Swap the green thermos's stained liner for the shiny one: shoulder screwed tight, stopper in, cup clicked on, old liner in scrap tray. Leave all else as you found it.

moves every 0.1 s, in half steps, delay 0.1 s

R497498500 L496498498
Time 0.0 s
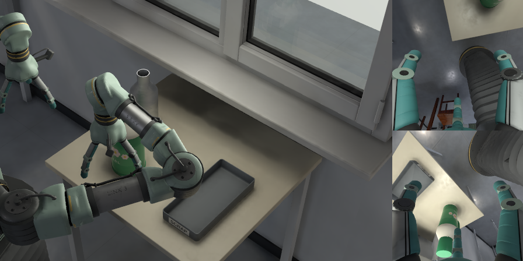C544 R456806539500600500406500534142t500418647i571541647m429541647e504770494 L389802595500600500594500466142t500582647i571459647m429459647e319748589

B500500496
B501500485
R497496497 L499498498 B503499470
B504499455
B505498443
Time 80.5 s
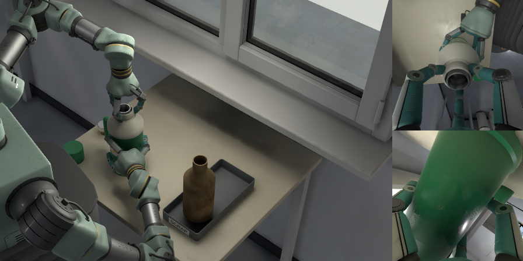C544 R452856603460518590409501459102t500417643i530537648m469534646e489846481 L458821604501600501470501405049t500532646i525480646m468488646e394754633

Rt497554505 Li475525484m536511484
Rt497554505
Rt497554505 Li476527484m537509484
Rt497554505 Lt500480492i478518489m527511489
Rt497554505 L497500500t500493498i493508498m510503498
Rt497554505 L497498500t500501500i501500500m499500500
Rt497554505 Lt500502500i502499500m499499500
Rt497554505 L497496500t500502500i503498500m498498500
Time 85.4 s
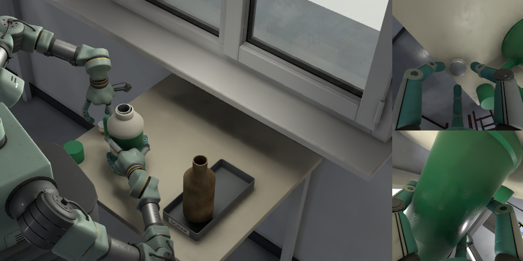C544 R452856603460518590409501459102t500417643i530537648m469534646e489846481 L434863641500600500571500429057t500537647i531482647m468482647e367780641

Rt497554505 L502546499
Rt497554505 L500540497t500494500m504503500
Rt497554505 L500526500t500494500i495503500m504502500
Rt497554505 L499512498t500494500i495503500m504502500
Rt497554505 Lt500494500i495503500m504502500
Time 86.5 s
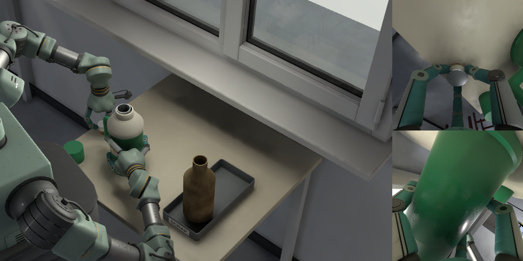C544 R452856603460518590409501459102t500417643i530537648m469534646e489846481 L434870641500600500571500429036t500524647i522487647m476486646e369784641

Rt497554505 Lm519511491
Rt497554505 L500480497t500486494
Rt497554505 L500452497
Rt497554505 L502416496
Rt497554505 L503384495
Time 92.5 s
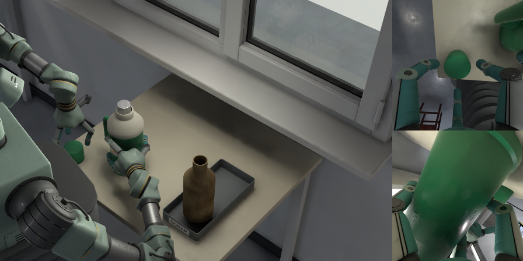C544 R452856603460518590409501459102t500417643i530537648m469534646e489846481 L413859610500600500600500492080t500548646i541476647m459476646e353783640

Rt497554505
Rt497554505 L500506500
Rt497554505 L500524500
Rt497554505 L498542501
Rt497554505 L500552500
Rt497554505 L500554500t500495500i496502500m504503500
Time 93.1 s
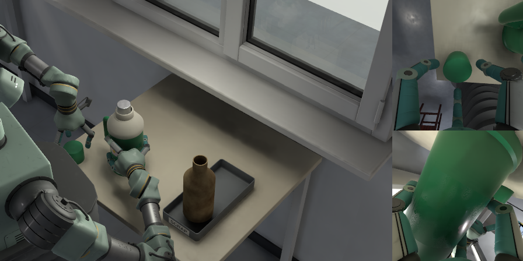C544 R452856603460518590409501459102t500417643i530537648m469534646e489846481 L413863610500600500600500491080t500548646i541476647m459476646e353784640

Rt497554505 L499554498
Rt497554505 L499544498t500495500i496502500m504503500
Rt497554505 L499528498t500495500i496503500m504502500
Rt497554505 Lt500495500i495503500m504502500
Rt497554505 Lt500495500m504502500
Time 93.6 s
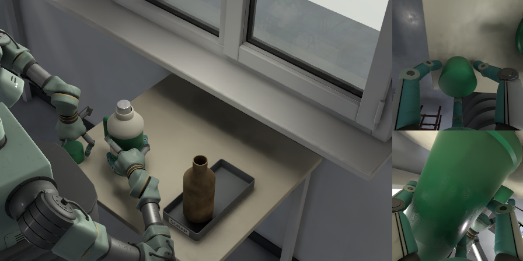C544 R452856603460518590409501459102t500417643i530537648m469534646e489846481 L413872610500600500600500491068t500541646i537479647m463479646e355789640

Rt497554505 L500500497t500495500i495503500m504502500
Rt497554505 Lt500495500i495503500m504502500
Rt497554505 Lt500496499i494503498m505503499
Rt497554505 Lt500486496i481511493m519511494
Rt497554505 Lt500476491i469518485m531518486
Rt497554505 L499482498t500473489i466519483m535520483
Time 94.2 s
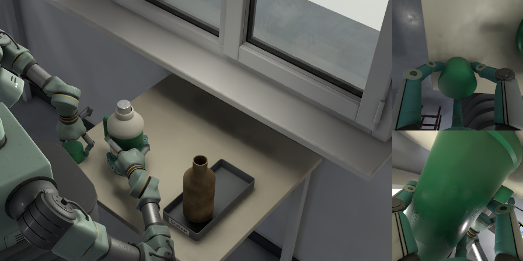C544 R452856603460518590409501459102t500417643i530537648m469534646e489846481 L413873610500600500600500491059t500537646i532481646m466480646e355789640

Rt497554505 L500452497
Rt497554505 L502414499t500474490m534519484
Rt497554505 L506382498
Rt497554505 L509362498
Rt497554505 L515352495e504426502
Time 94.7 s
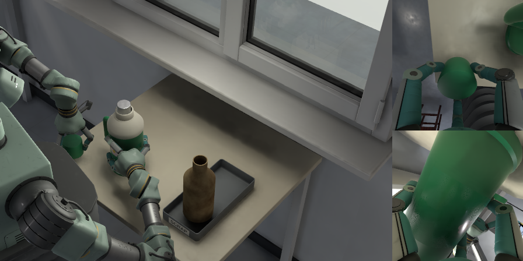C544 R452856603460518590409501459102t500417643i530537648m469534646e489846481 L414863610500600501600500492057t500535646i532481646m467481646e353785640

Rt497554505 L522348495
Rt497554505 L530348495
Rt497554505 L539352493
Rt497554505 L548356491
Rt497554505 L559360489
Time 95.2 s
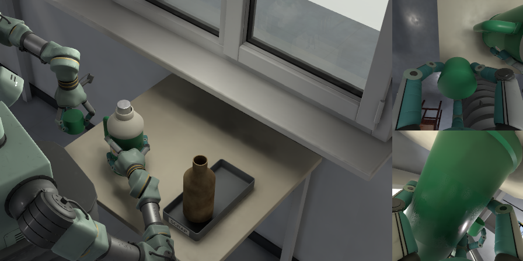C544 R452856603460518590409501459102t500417643i530537648m469534646e489845481 L418835610500600501600500491057t500535646i532481646m467481646e355771641

Rt497554505 L570366487
Rt497554505 L585374485
Rt497554505 L598384485
Rt497554505 L612400483
Rt497554505 L625420483
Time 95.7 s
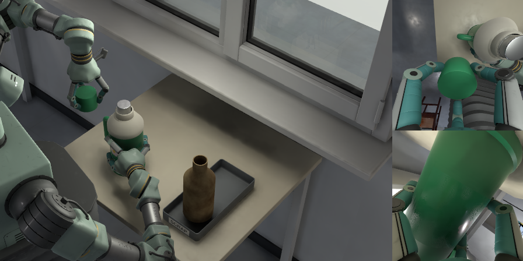C544 R452856603460518590409501459102t500417643i530537648m469534646e489845481 L431810608500600500600500491057t500535646i532481646m467481646e369757639

Rt497554505 L628450480
Rt497554505 L623486481
Rt497554505 L599524483
Rt497554505 L562552489
Rt497554505 L529566494
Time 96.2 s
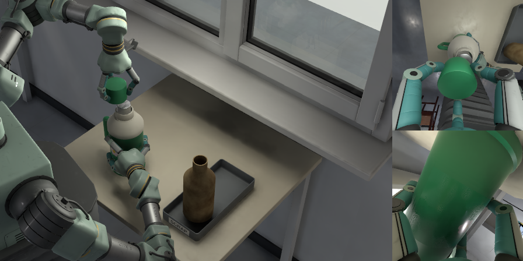C544 R452856603460518590409501459102t500417643i530537648m469534646e489845481 L455802605499600500600501491057t500535646i532481646m467481646e391750633

Rt497554505 L509568498
Rt497554505 L500564500
Rt497554505 L500554500
Rt497554505 L499540498
Rt497554505 L499524498
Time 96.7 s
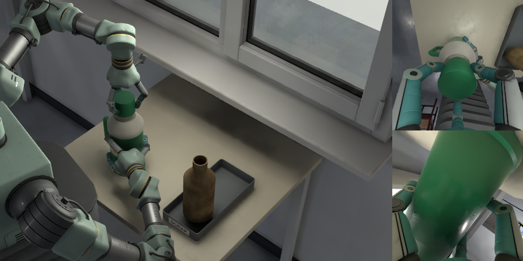C544 R452856603460518590409501459102t500417643i530537648m469534646e489845481 L458814604500600500600500491057t500535646i532481646m467481646e395758634

Rt497554505
Rt497554505
Rt497554505
Rt497554505
Rt497554505 Lm535519483
Rt497554505 L500500497
Rt497554505 L500508497
Rt497554505 L500514497
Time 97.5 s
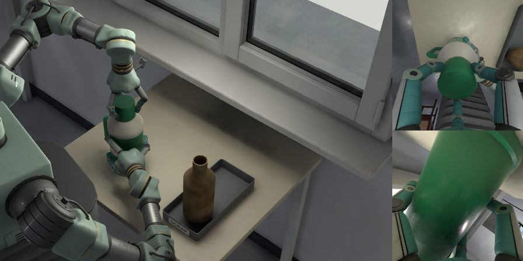C544 R452856603460518590409501459102t500417643i530537648m469534646e489845481 L458817604500600500600500491057t500535646i532481646m467481646e395760635

Rt497554505 L500520497
Rt497554505 L499526498
Rt497554505 L499532498m534519484
Rt497554505 L499534498m533520485
Rt497554505 L499534498
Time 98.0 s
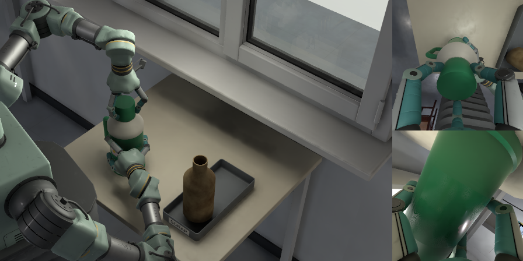C544 R452856603460518590409501459102t500417643i530537648m469534646e489845481 L458818604501600501600499492057t500534645i532481646m468480645e395760635

Rt497554505 L500526500
Rt497554505 L500514500
Rt497554505 L499502498
Rt497554505 L499492498
Rt497554505 L499488498
Rt497554505 L499488498
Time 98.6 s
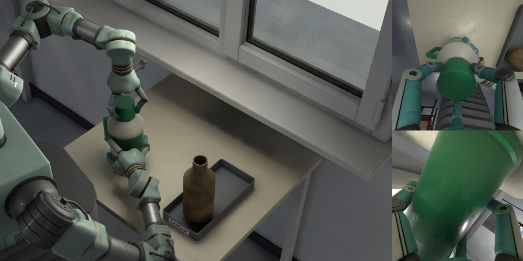C544 R452856603460518590409501459102t500417643i530537648m469534646e489845481 L458818604500600500600500491057t500534645i532481646m467480646e395760635

Rt497554505
Rt497554505
Rt497554505
Rt497554505
Rt497554505
R496500495t498527507i496478499m514474495 L500492497t500487496i482510494m518510494
R496496495t500501500i499500500m500500501 L500494497t500499500i499500500m501500500
R496494495t500499500i501501500m499501500 Lt500501500i501499500m499499500
